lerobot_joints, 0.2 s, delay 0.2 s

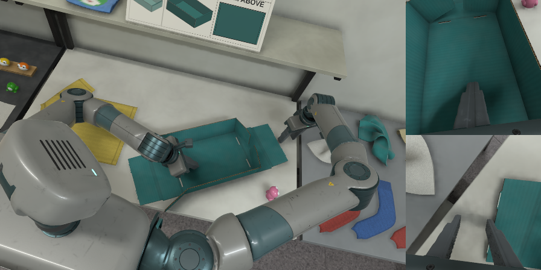R joints 99 53 -118 71 -75 67 -23, 694 -503 781, 9 6 -99, -60 80 0, 50. L joints 62 6 -85 124 -144 87 56, 444 -181 780, 35 -47 -81, -80 -60 0, 0. Torso joints 591. Base. Camera -39 -209 1745, 54 3 -84, 28 -95 14
{"right_j1.pos": 99.4, "right_j2.pos": 53.4, "right_j3.pos": -118.3, "right_j4.pos": 71.0, "right_j5.pos": -75.3, "right_j6.pos": 66.6, "right_j7.pos": -23.3, "right_grip.pos": 39, "left_j1.pos": 62.2, "left_j2.pos": 6.3, "left_j3.pos": -85.2, "left_j4.pos": 124.1, "left_j5.pos": -143.7, "left_j6.pos": 86.6, "left_j7.pos": 56.5, "left_grip.pos": 0, "t1.pos": 590.7, "forward.pos": 0.0, "left.pos": 0.0, "turn_left.pos": 0.0}

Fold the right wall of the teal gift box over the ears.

{"right_j1.pos": 99.0, "right_j2.pos": 51.8, "right_j3.pos": -119.0, "right_j4.pos": 70.2, "right_j5.pos": -75.7, "right_j6.pos": 67.9, "right_j7.pos": -22.4, "right_grip.pos": 39, "left_j1.pos": 62.0, "left_j2.pos": 6.4, "left_j3.pos": -85.6, "left_j4.pos": 123.5, "left_j5.pos": -143.9, "left_j6.pos": 86.5, "left_j7.pos": 56.3, "left_grip.pos": 0, "t1.pos": 590.3, "forward.pos": 0.0, "left.pos": 0.0, "turn_left.pos": 0.0}
